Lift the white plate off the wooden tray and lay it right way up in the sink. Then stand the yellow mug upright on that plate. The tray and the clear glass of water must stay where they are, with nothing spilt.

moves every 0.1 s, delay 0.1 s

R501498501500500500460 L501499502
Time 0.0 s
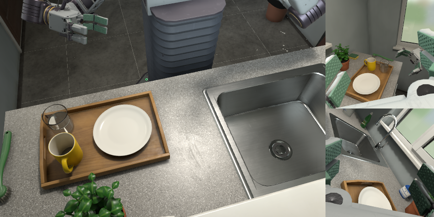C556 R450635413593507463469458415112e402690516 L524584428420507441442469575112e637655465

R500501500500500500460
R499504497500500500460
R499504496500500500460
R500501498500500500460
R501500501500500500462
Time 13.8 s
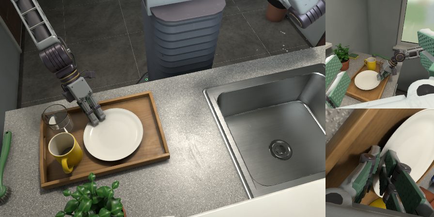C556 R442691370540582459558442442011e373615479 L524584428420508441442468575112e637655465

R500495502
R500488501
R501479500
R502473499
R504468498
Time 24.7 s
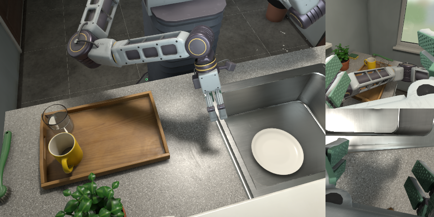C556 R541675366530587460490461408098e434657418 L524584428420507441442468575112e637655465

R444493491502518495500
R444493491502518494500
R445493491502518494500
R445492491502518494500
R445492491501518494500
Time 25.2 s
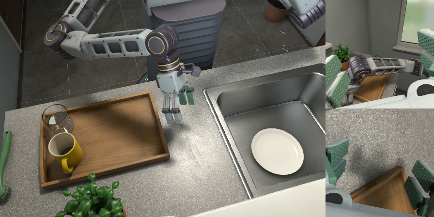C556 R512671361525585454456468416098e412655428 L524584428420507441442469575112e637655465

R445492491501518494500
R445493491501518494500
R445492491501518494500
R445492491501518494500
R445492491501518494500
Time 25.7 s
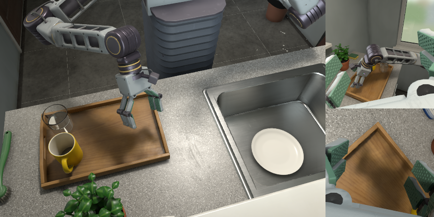C556 R486668355520584449430476433098e394649441 L524584428420507441442469575112e637655465

R445493491501518494500
R445492492500518494500
R446492492500518494500
R446492492500518494500
R446492491500518494500
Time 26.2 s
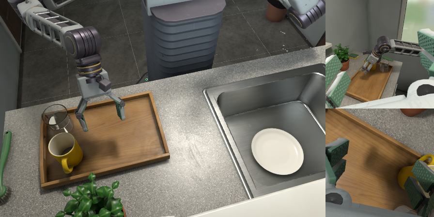C556 R453664349512583445408488462098e382637455 L524584428420508441442469575112e637655465

R448492492500517494500
R453493493500515495500
R464494495500512496500
R476495498500508497500
R488496500499504499500
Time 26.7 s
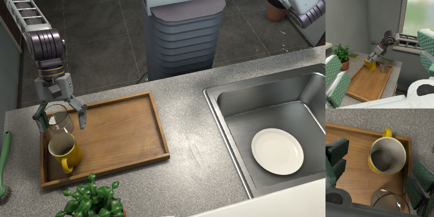C556 R428662343505582443401499489098e377627464 L524584428420508441442469575112e637655465

hold
hold
hold
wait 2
R502498502
hold
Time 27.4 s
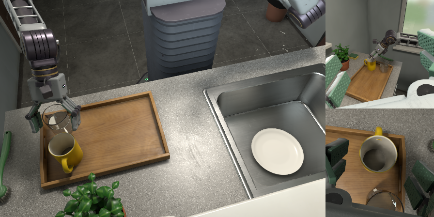C556 R425661343504582442400500493098e377626465 L524584428420508441442469575112e637655465

hold
hold
R501507497
R501518492
R502528488
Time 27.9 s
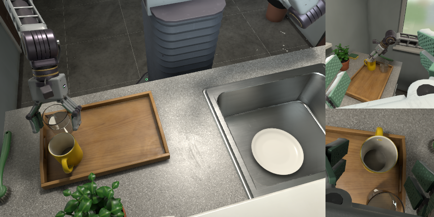C556 R425662342504582442400500493098e377627464 L524584428420507441442469575112e637655465

R502531486
R502529487500500500500
R501523489
R501516493
R502510496
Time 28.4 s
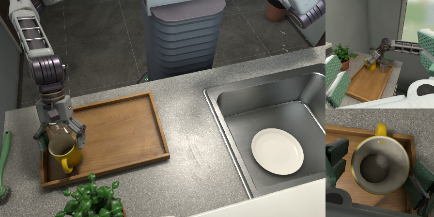C556 R426678335504582443400500493098e380636459 L524585428420508441442468575112e637655465

R501504499
hold
hold
hold
R501498501500500500460
R501498501500500500460
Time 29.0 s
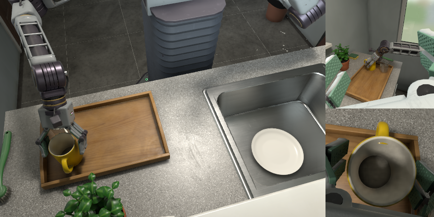C556 R426681333504582443400500493098e381638458 L524584428420508441442469575112e637655465

R501498501500500500460
hold
hold
R500498502500500500460
R500498502500500500460
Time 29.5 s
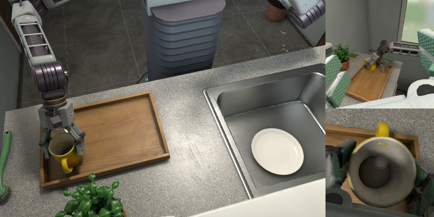C556 R426681333504582443400500493077e381638457 L524584428420508441442469575112e637655465

R501498502500500500490
R501494502500500500490
R501485502500500500490
R500474501
R501464501
R501463501
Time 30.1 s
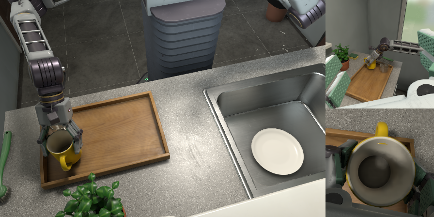C556 R426675333504582443400500493078e381637457 L524584428420508441442469575112e637655465

R501470501
R501482501
R501490501
hold
hold
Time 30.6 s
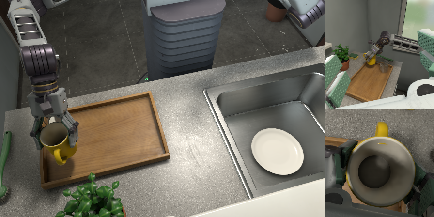C556 R426665333504582443400500493078e382637456 L524584428420508441442468575112e637655465

hold
R511497504500499500500
R523498506500497500500
R537499508499495500500
R547498509499493500500
R555498510500492500500
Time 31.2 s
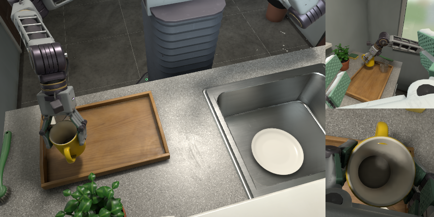C556 R434665335507582443401500489078e383639454 L524584428420508441442469575112e637655465

R558499510500492500500
R559500510500492500500
R558499511500492500500
R558499511500492500500
R558499511500492499500
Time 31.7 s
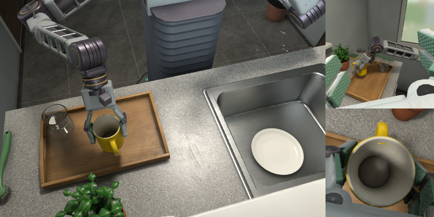C556 R464666340514582445403500475078e392647444 L524584428420508441442468575112e637655465

R558499511499492499500
R558499511499492500500
R559499511500491500500
R558499511500491500500
R558499511500492499500
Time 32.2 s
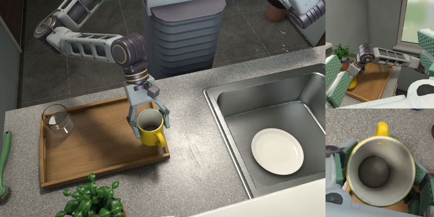C556 R495667346522582447408500461078e406655432 L524584428420508441442469575112e637655465

R558499511500492499500
R558499511499492500500
R558498511499492500500
R558500512500492500500
R557501511500492499500
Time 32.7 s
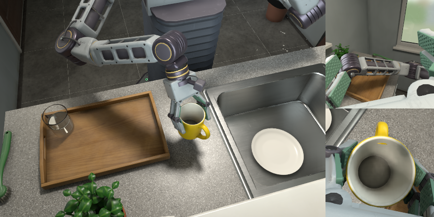C556 R525668352530582451415500448078e426659422 L524584428420508441442468575112e637655465

R557503510499492499500
R556505510499491499500
R556508509500491499500
R555510508500492500500
R554514507500493500500
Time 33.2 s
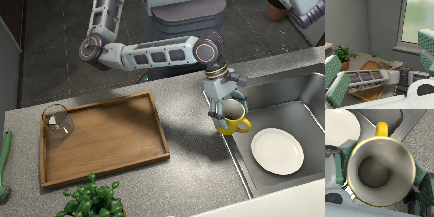C556 R553671356537582456423500436078e447660416 L524584428420507441442468575112e637655465

R552517505499493499500
R548521504499493499500
R545524503500493499500
R541527501500494499500
R537531499500495499500
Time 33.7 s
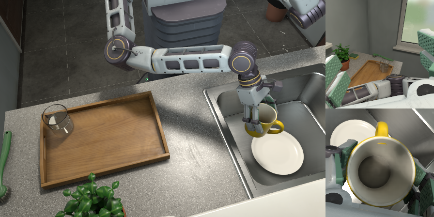C556 R583682359542582462433500426078e468661416 L525584428420507441442468575112e637655465

R532533498499495499500
R529534498499496499500
R526534497500496499500
R525533497500496499500
R523532497500497499500
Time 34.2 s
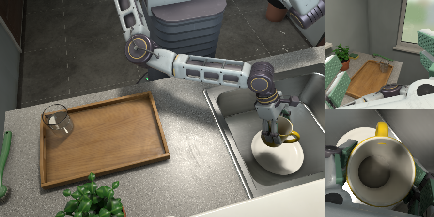C556 R602700358546582466440500420078e484662420 L525584428420507441442468575112e637655465

R522531498500497499500
R517529498499497500500
R512527499499498500500
R505523500
R499519500
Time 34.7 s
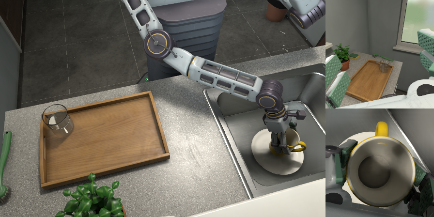C556 R614717357547582468445499417078e499662427 L525584428420507441442468575112e637655465

R496513500
R496508501
R498503502
hold
hold
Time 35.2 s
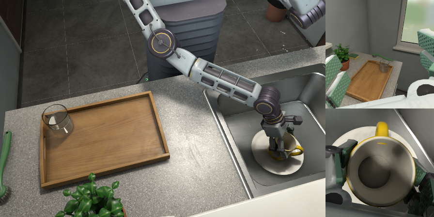C556 R614724356548582468445499417078e502663429 L525584428420507441442468575112e637655465

hold
R498501501500500500521
hold
hold
hold
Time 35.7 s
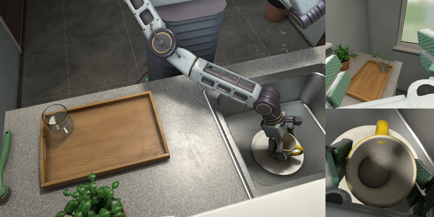C556 R614725356547582468445499417097e502663429 L525584428420507441442468575112e637655465

R498496502
R494489504
R490481506
R485472509e477506491
R483464511
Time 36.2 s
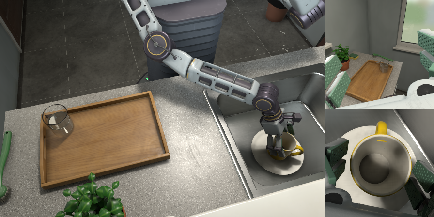C556 R611720358548582468445499417099e497664427 L525584428420507441442468575112e637655465

R482459512
R483456511
R484454511
R484453510
R485454510
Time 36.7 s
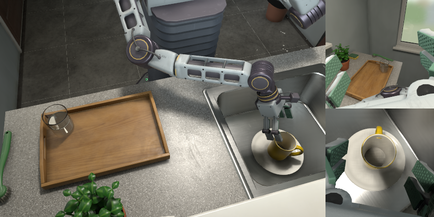C556 R603698364548582467445499417099e483664421 L525584428420507441442468575112e637655465

R486456510
R489465508
R492475506
R495487503
hold
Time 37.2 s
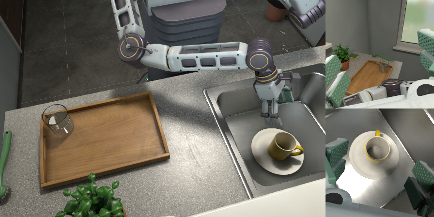C556 R597681368548582468445500417099e477659417 L525584428420507441442468575112e637655465

R499498501
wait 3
R498498501
R498498500
R498498500
hold
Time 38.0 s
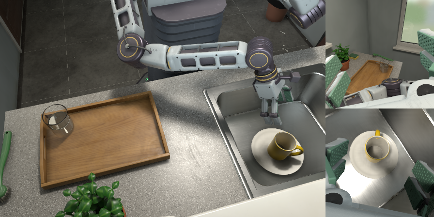C556 R597681368548582468445500417099e477659416 L525584428420507441442468575112e637655465

hold
hold
hold
hold
hold
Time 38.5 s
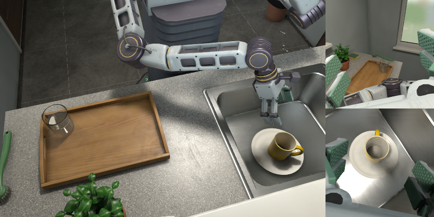C556 R597681367548582468445500417099e477659416 L525584428420507441442468575112e637655465

hold
hold
hold
hold
hold
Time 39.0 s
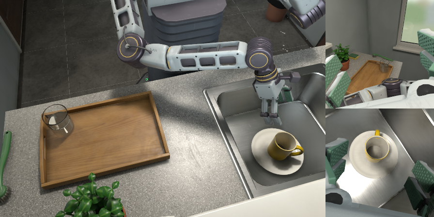C556 R597681367548582468445500417099e477659416 L525584428420507441442468575112e637655465

done
